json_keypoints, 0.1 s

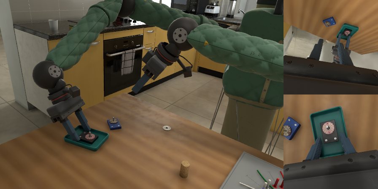R 912 -410 21, -10 51 -86, 98 20 0, 49. L 775 -286 178, 16 -53 -83, 97 26 1, 40. Camera 1317 59 455, -77 -47 -43, -55 83 6
{"right": {"points": [923.8, -470.4, 123.8, 877.8, -416.4, 21.0, 945.5, -402.7, 21.2]}, "left": {"points": [756.6, -221.6, 277.3, 804.4, -278.0, 178.1, 746.6, -293.6, 177.3]}}

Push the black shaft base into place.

{"right": {"points": [923.4, -470.4, 125.6, 874.8, -416.9, 22.8, 948.0, -402.1, 23.0]}, "left": {"points": [756.6, -221.5, 277.1, 804.5, -277.9, 178.0, 746.7, -293.5, 177.0]}}
